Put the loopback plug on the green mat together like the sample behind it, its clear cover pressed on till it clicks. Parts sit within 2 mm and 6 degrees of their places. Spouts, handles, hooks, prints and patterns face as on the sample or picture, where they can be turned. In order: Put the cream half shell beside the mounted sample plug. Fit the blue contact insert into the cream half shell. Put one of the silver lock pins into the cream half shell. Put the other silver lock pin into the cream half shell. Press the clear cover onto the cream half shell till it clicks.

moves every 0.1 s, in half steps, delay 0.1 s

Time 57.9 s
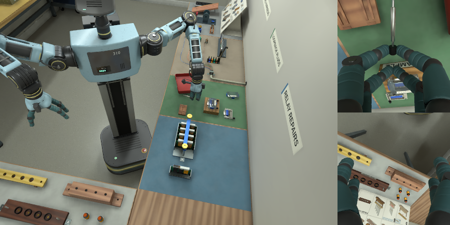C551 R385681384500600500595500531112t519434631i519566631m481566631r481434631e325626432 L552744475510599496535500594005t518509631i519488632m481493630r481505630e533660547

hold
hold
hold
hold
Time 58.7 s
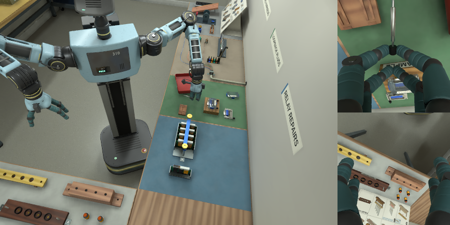C551 R385681384500600500595500531112t519434631i519566631m481566631r481434631e325626432 L552744476510599496535500594005t518509631i519488632m481493630r481505630e533660547

L524488497
L555488492500498500500
L587490488500496500500
L615494483500492500500
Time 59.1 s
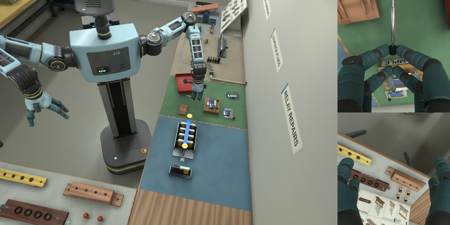C551 R385680385500600500595500531112t519434631i519566631m481566631r481434631e325626432 L556743475510599496535500594005t518509631i519488632m481493630r481505630e534660547

L631496482500490498500i500511495m500507497e542520457
L637498481500490498500t500494498i500513494m500509496r500492496
L639498481500490498500t500493498i500514494m500510496r500491496
L639498483500488498500t500492497i500515494m500511495r500489495
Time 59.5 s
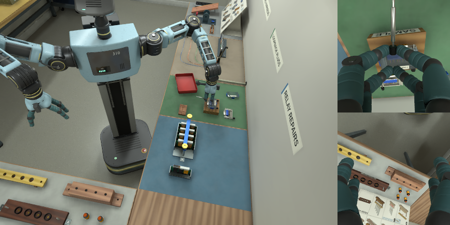C551 R385680385500600500595500531112t519434631i519566631m481566631r481434631e325626432 L576742472509600497530500595005t518510631i519488631m481493630r481505630e540663540

L639498481500488498500t500490496i500516493m500513494r500488494
L639500481500488496500t500489495i500517492m500514493r500486493
L637506481500488496500
L625522482500490496500
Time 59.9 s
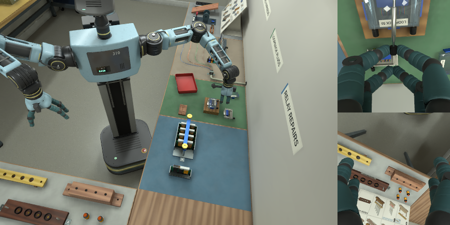C551 R385680384500600500595500531112t519434631i519566631m481566631r481434631e325626432 L598743469509600498524500597004t518510631i519489631m481494630r481505630e548665527

L607540486500490496500
L576556492
L546562495
L520554500
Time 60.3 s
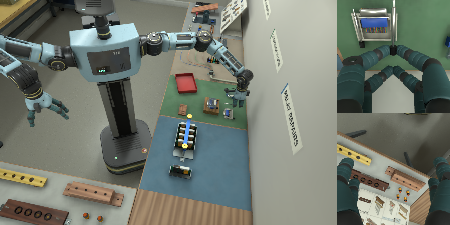C551 R385680384500600500595500531112t519434631i519566631m481566631r481434631e325626433 L617748466509600498519500598004t518509631i519489631m481494630r481505630e554668511

L506540501
hold
L498508502t500491496i500515493m500512494r500489494
Lt500494498i500510496m500507497r500493497
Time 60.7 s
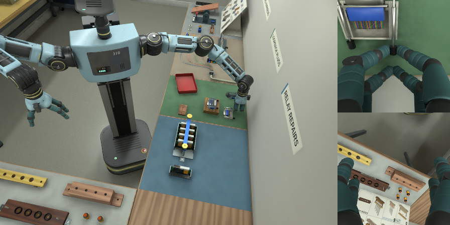C551 R385680385500600500595500531112t519434631i519566631m481566631r481434631e325626433 L620756465510599498518500598004t518509631i519489631m481494630r481505630e555671505

Lt500495499i500508497m500505498r500495498
hold
Lt500495498
L498500500
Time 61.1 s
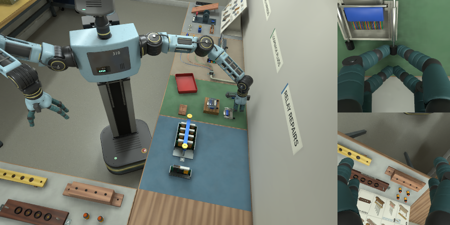C551 R385680385500600500595500531112t519434631i519566631m481566631r481434631e325626433 L620756465511599498518500598005t518510632i519489631m481493630r481505631e555671505

L496502498500502502500
L496504498
L496506498500504502500
L496506500
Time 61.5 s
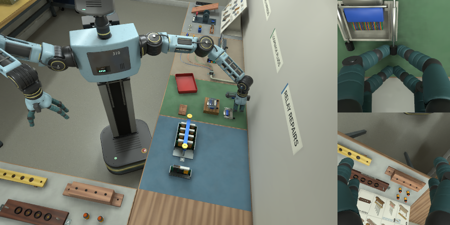C551 R385680385500600500595500531112t519434631i519566631m481566631r481434631e325626433 L620757465510599498519500598005t518510632i519489631m481493630r481505631e555671504

L498506500
L498504502
L498504502
L498504502
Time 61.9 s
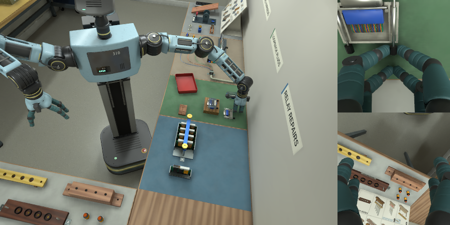C551 R385680385500600500595500531112t519434631i519566631m481566631r481434631e325626433 L619758465510600498520500598005t518510632i519489631m481493630r481505631e555672503

hold
hold
hold
L496498500t500497499i500504499m500503499r500497499
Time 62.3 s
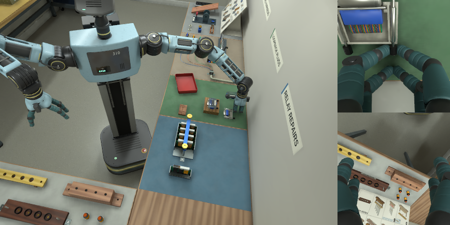C551 R385680385500600500595500531112t519434631i519566631m481566631r481434631e325626433 L620759465510600498520500598005t519510631i519489631m481493630r481505631e555672503

L496496500t500499500i500499500m500501500r500501500
L498494500t500502500i500498500m500498500r500502500
L498490500t500504500i500496500m500496500r500504500
L498482502t500511499i500491499m500489500r500512500
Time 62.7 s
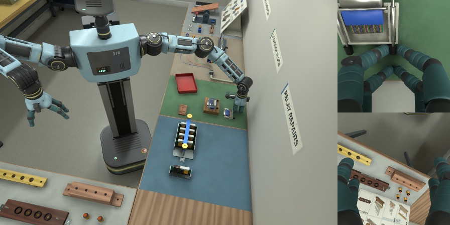C551 R385680385500600500595500531112t519434631i519566631m481566631r481434631e325626432 L619758465510600498520500598009t518511632i519486632m481492631r481507631e555672503

L497470506t500521499i500479499m500478500r500524500
L497448527t500530499i500470499m500468500r500533500
L498430551500502500500t500532500i500466500m500464500r500537500
L497434579500510500500i500477500
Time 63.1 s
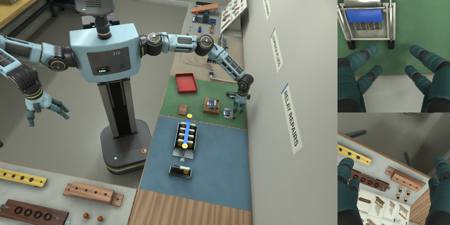C551 R385680384500600500595500531112t519434631i519566631m481566631r481434631e325626433 L619753467510600498520500598056t518536631i519464631m481468632r481532632e554670506

L496450593500526502500
L496468591502558504500e482490558
L497480581503588506500e486496540
L498488573505610508500e489500525
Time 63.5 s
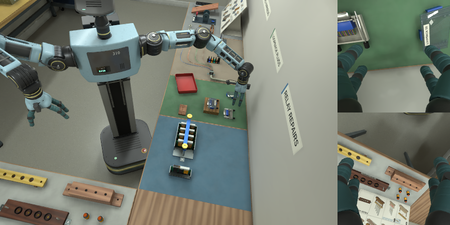C551 R385680385500600500595500531112t519434631i519566631m481566631r481434631e325626433 L619745481508600497539500592089t518553631i519447631m481448631r481553631e552667518

L498492571505620508500m500499500e492500517
L498498569507624505500e495502511
L497504567506624503500e497502508
L496518559508616503500e496506500
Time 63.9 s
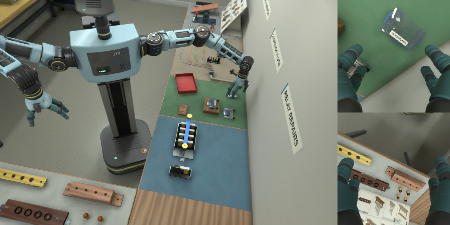C551 R385680384500600500595500531112t519434631i519566631m481566631r481434631e325626432 L619744492502600496587500549090t518553631i519447631m481447631r481553631e550667522

L497532549508600501500
L497536530506568499500
L498532516504538500500
hold
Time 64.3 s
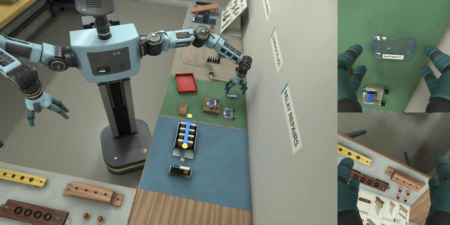C551 R385680385500600500595500531112t519434631i519566631m481566631r481434631e325626432 L619749499500600499600500499090t518553631i519447631m481447631r481553631e551668522

L498508504
hold
hold
hold
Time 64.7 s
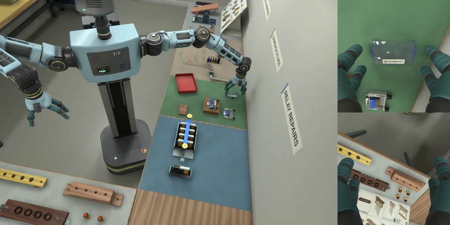C551 R385680385500600500595500531112t519434631i519566631m481566631r481434631e325626433 L619751500500600500600500495090t518553631i519447631m481447631r481553631e551668521

L498514500
L496530500
L496538500
L498534500
L498522500
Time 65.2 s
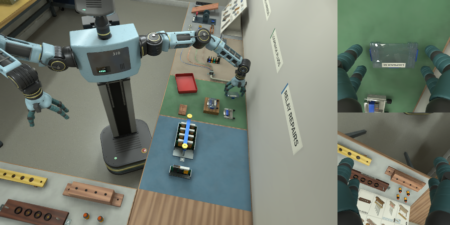C551 R385680384500600500595500531112t519434631i519566631m481566631r481434631e325626432 L619755500500600500600500495090t518553631i519447631m481447631r481553631e552669519

L498512500
hold
hold
hold
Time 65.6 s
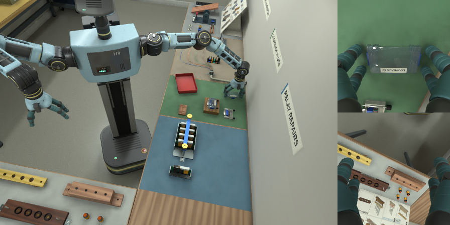C551 R385680385500600500595500531112t519434631i519566631m481566631r481434631e325626433 L619758500500600500600500495090t518553631i519447631m481447631r481553631e552670516

Lt500495500i500505500m500506500r500495500
Lt500489500i500511500m500512500r500489500
Lt500489500i500511500r500489500
Lt500490500i500511500m500510500r500489500
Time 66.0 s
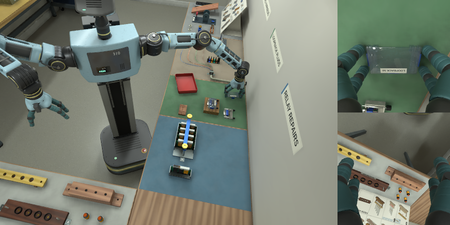C551 R385680385500600500595500531112t519434631i519566631m481566631r481434631e325626433 L619758500500600500600500495077t518546631i519453631m481454631r481547631e552670516

Li500510500m500511500r500490500
Lt500483498i500527497m500528497r500474497
Lt500473496i500542491m500543490r500459491
Lt500472495i500543490m500543489r500458490
hold
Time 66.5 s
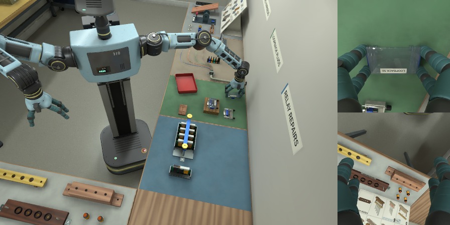C551 R385680385500600500595500531112t519434631i519566631m481566631r481434631e325626433 L619758500500600500600500495070t518542631i519456631m481457631r481543631e552670516

hold
L496486502m500543489
L496472498498498500500
L490452485498486500500
L486438463498468500500
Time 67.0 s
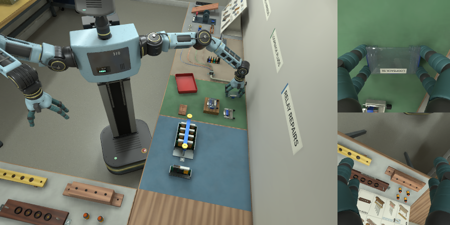C551 R385680384500600500595500531112t519434631i519566631m481566631r481434631e325626433 L619757500500600500600500496069t518542631i519456631m481457631r481542631e552669518

L477442440500440500500
L471458421500414500500
L468476409500398500500
L465488403500390500500
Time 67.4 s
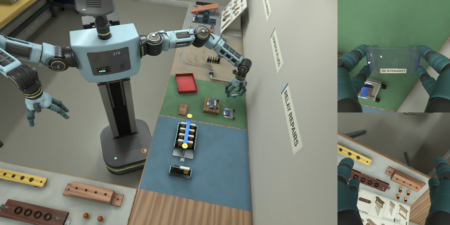C551 R385680385500600500595500531112t519434631i519566631m481566631r481434631e325626432 L616748492500600500597500523069t518542631i519456631m481457631r481542631e551667522

L465496401500388500500
L463500401500388500500
L463504403498392500500
L466508407498400500500
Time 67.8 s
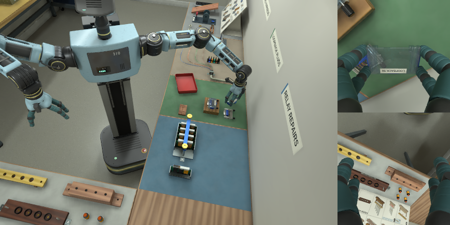C551 R385680384500600500595500531112t519434631i519566631m481566631r481434631e325626433 L611747476500600500566500575069t518542631i519456631m481457631r481542631e552667518

L471518423498422500500
L477526440500448500500
L484528466500472500500
L490524483
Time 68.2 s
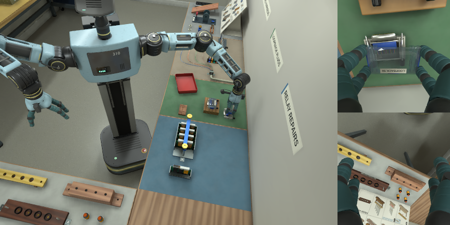C551 R385680384500600500595500531112t519434631i519566631m481566631r481434631e325626433 L606750462500600500524500597069t518542631i519456631m481457631r481542631e554669512

L496514496
L498506500
hold
hold
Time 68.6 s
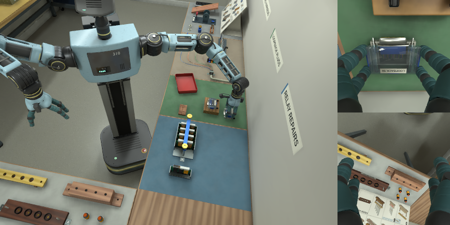C551 R385680385500600500595500531112t519434631i519566631m481566631r481434631e325626433 L605753460500600500519500598069t518542631i519456631m481457631r481542631e554669509

hold
L498500502
L498504502498500500500
L498506500
L498508500
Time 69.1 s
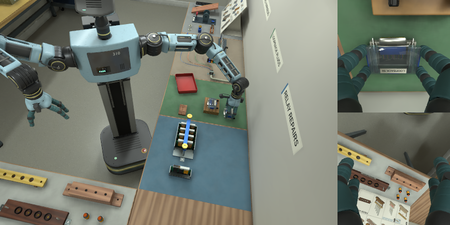C551 R385680385500600500595500531112t519434631i519566631m481566631r481434631e325626433 L605754460500600500519500598069t518542631i519456631m481457631r481542631e554670509

L498508500
L498510500
L498510500
L498510500
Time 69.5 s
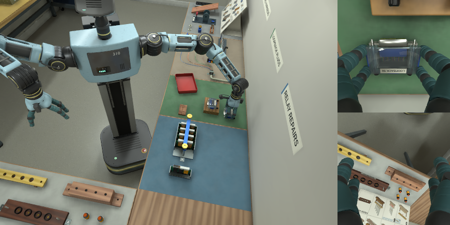C551 R385680385500600500595500531112t519434631i519566631m481566631r481434631e325626433 L605756460500600499519501598069t518542631i519456631m481457631r481542631e554670509

L498508502
hold
L498502502
hold
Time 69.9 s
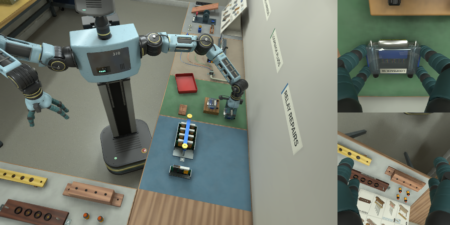C551 R385680385500600500595500531112t519434631i519566631m481566631r481434631e325626433 L605757460500600499519501598069t518542631i519456631m481457631r481542631e554670508

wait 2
L498504500
L498508500
L498512502
L498516502
L498520502
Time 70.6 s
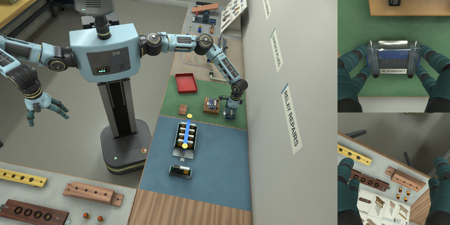C551 R384680385500600500595500531112t519434631i519566631m481566631r481434631e325626433 L605757460500600499519501598069t518542631i519456631m481457631r481542631e554671507

L500522502
L500522502
hold
hold
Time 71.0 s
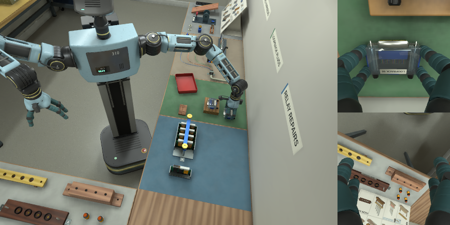C551 R384681385501600500595499531112t519434631i519566631m481566631r481434631e325626432 L605758460501600499519501598069t518542631i519456631m481457631r481542631e554671507

hold
L498510502
L498500502
L498494502
L498488502
L498488502
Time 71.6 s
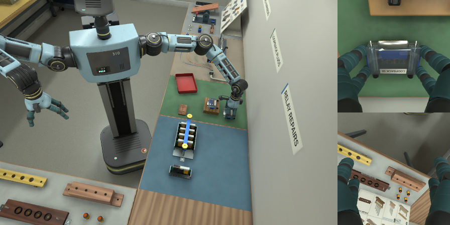C551 R385681384500600500595500531112t519434631i519566631m481566631r481434631e325626432 L605758460500600499519501598069t518542631i519456631m481457631r481542631e554671508

hold
hold
hold
hold
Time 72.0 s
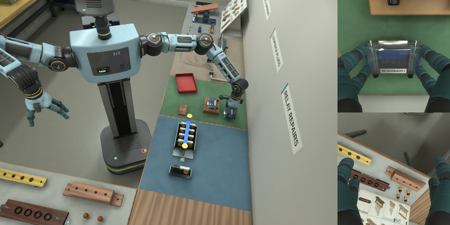C551 R385680385500600500595500531112t519434631i519566631m481566631r481434631e325626433 L605756460500600499519501598069t518542631i519456631m481457631r481542631e554670508

L498498500
L498500500
L498504500
L498508500
hold
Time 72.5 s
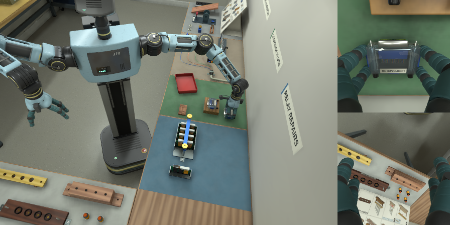C551 R385680385500600500595500531112t519434631i519566631m481566631r481434631e325626433 L606757460500600499519501598069t518542631i519456631m481457631r481542631e554670508

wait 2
L498498502t500480498i500533495m500533495r500469495
L498496502t500493500i500511500m500511500r500489500
L498494502t500501500i500499500m500499500r500501500
L498490502t500503500i500497500m500497500r500503500
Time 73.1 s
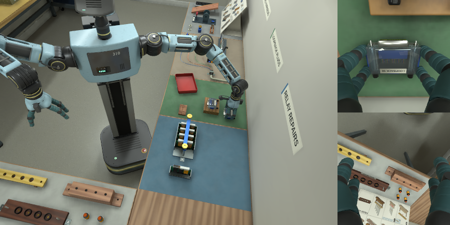C551 R385680385500600500595500531112t519434631i519566631m481566631r481434631e325626433 L605758460500600499519501598070t518542631i519456631m481456631r481543631e554671508

L498482500t500505500i500495500m500496500r500505500
L496468500t500511500i500491500m500491500r500510500
L496440500t500509500m500492500
L498412502t500505500i500497499m500496499r500505499
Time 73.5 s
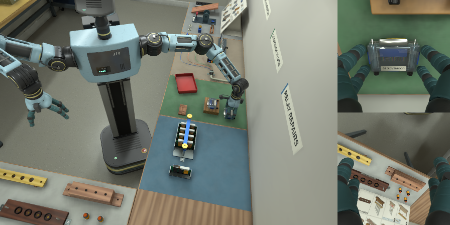C551 R385680385500600500595500531112t519434631i519566631m481566631r481434631e325626433 L605755460500600499519501598081t518548631i519451632m481451632r481548632e554670509

L498402502
L498408502t500499501i500501500m500501500
L498430502t500499500
L498450500
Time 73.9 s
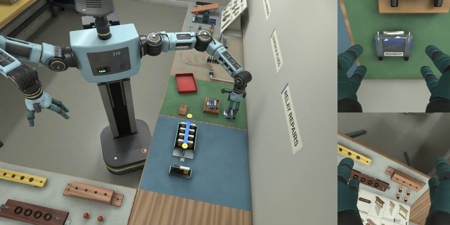C551 R385680385500600500595500531112t519434631i519566631m481566631r481434631e325626433 L605741460500600499519501598090t518553631i519447631m481447631r481553631e553667513

hold
L498486500
hold
hold
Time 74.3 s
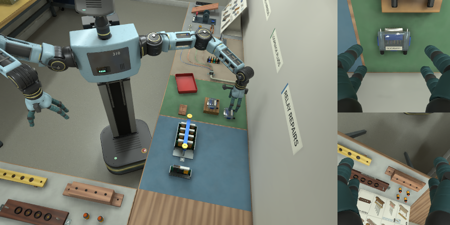C551 R385680384500600500595500531112t519434631i519566631m481566631r481434631e325626433 L605735460500600499519501598089t518552631i519447631m481448631r481553631e553666514

hold
hold
hold
hold
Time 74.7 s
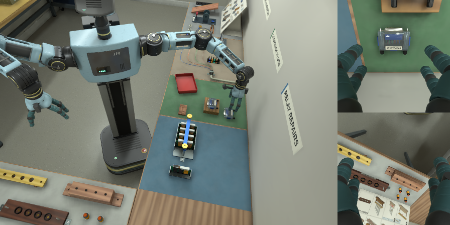C551 R385680385500600500595500531112t519434631i519566631m481566631r481434631e325626433 L606735460500600499519501598089t518552631i519447631m481448631r481553631e553666515

hold
hold
hold
hold
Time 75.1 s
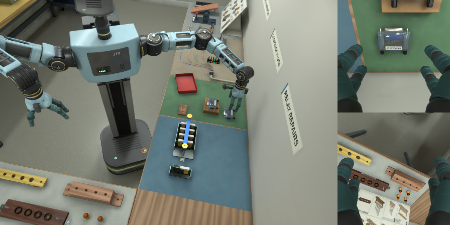C551 R385680385500600500595500531112t519434631i519566631m481566631r481434631e325626433 L606735460500600499519501598089t518552631i519447631m481448631r481553631e553666514

done
